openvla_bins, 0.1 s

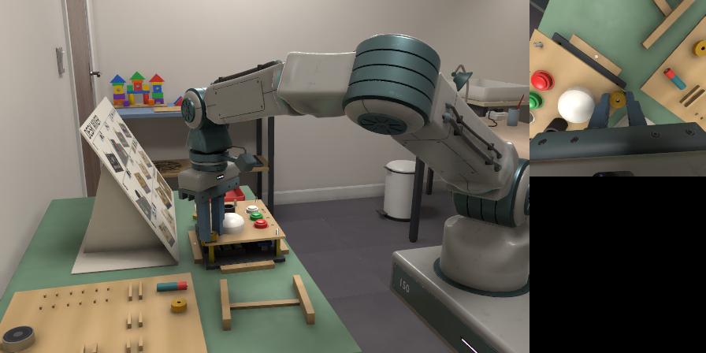R -97 99 886, 0 96 28, -57 23 -79, 23. Base. Camera 423, 0 -96 -29

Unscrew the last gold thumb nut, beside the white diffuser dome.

128 128 128 128 85 115 1 128 128 128
